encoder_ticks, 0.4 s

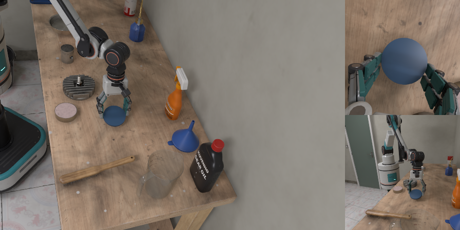R joints -4 48 138 -7 84 49, 730 11 47, 11 -12 -99, -71 -71 1, 88. Torso joints 177. Camera 1132 -779 1019, -14 68 -72, 88 42 22
2008,2594,3615,1964,2999,2603,88,177

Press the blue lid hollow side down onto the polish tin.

2031,2489,3654,1927,2994,2677,83,177
